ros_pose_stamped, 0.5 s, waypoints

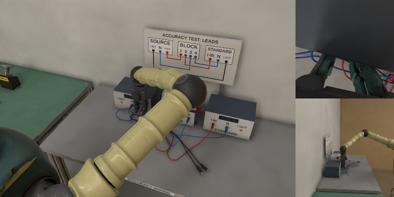R 800 -92 66, -1 0 -100, 5 -100 0, 34. Base. Camera -143 -604 975, 71 35 -61, 42 -91 -4
pose: {position: {x: 0.7997, y: -0.0924, z: 0.0662}, orientation: {x: -1.000, y: -0.024, z: 0.005, w: 0.001}}
gripper: {position: 0.0340}
base: {forward: 0.0000, left: 0.0000, turn_left: 0.000}

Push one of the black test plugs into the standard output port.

pose: {position: {x: 0.7955, y: -0.0949, z: 0.0785}, orientation: {x: -1.000, y: -0.013, z: 0.006, w: 0.001}}
